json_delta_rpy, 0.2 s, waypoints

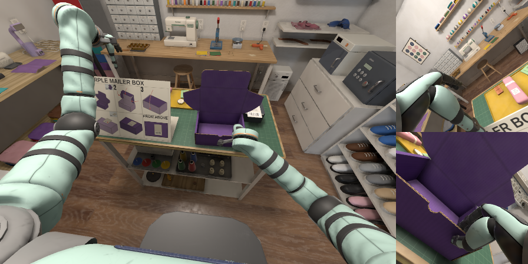R 506 -113 80, 20 -2 -98, 97 -11 20, 6, tips 12 27 104, 19 43 106, 4 47 105. L 659 409 352, 24 5 -97, -95 -20 -24, 81, tips 13 10 103, 18 -89 104, 3 -90 105. Base. Head 6 48. Camera 92 10 606, 63 7 -77, 11 -99 0

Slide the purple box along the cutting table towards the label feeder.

{"right": {"position": {"x": 0.6, "y": 0.1, "z": 0.4}, "rotation": {"roll": -0.1, "pitch": 0.0, "yaw": 0.7}, "grip": 0.39, "thumb": {"thumb_x": 0.0, "thumb_y": -13.0, "thumb_z": 0.0}, "index": {"index_x": 0.0, "index_y": 18.0, "index_z": -1.0}, "middle": {"middle_x": 0.0, "middle_y": 13.0, "middle_z": 0.0}}, "left": {"position": {"x": 0.1, "y": 0.6, "z": -0.2}, "rotation": {"roll": -0.2, "pitch": -0.2, "yaw": 0.3}, "thumb": {"thumb_x": 0.0, "thumb_y": -0.1, "thumb_z": 0.0}}}
